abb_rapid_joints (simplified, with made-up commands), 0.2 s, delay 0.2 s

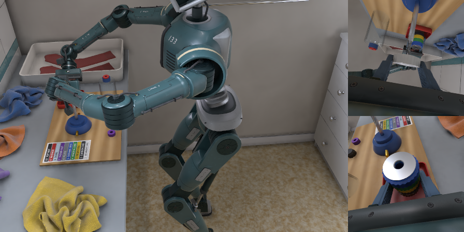R joints 81 34 -113 54 -17 60 -103, 574 -148 49, 0 81 -58, 100 0 0, 55. L joints 93 38 -100 87 141 -47 115, 520 29 201, 0 -82 -58, 100 0 0, 55. Torso joints 397. Base. Camera 212 1245 1003, -6 -78 -62, -100 9 -2
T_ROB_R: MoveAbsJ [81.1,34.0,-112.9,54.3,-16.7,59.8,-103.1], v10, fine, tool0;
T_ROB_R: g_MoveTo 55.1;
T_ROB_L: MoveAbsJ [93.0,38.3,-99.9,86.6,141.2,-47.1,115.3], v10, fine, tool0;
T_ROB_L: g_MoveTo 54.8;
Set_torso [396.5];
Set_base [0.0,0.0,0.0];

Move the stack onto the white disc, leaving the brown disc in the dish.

T_ROB_R: MoveAbsJ [82.0,33.9,-114.5,54.7,-15.2,59.6,-103.6], v40, fine, tool0;
T_ROB_R: g_MoveTo 47.4;
T_ROB_L: MoveAbsJ [87.6,37.6,-100.7,85.2,140.8,-44.3,110.5], v150, fine, tool0;
T_ROB_L: g_MoveTo 47.0;
Set_torso [398.4];
